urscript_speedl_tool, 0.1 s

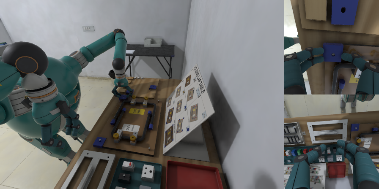R -236 325 277, 1 100 0, 21 0 98, 28, tips 0 -23 146, 12 22 146, -12 22 147. L -147 532 785, 0 100 1, 98 0 -20, 40, tips 0 32 130, 12 -26 131, -12 -26 131. Base. Camera 563, -2 55 83, 100 4 0

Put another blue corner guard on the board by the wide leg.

speedl(in_tool([0.000, 0.000, 0.000, 0.00, 0.00, 0.00]), a=5) # right
rq_move(198) # right
set_thumb([0.000, 0.000, 0.000]) # right
set_index([0.000, 0.000, 0.000]) # right
set_middle([0.000, 0.000, 0.000]) # right
speedl(in_tool([-0.001, -0.001, 0.036, 0.00, 0.00, 0.00]), a=5) # left
rq_move(204) # left
set_thumb([0.000, 0.000, 0.000]) # left
set_index([0.000, 0.000, 0.000]) # left
set_middle([0.000, 0.000, 0.000]) # left
set_base([0.000, 0.000, 0.00])
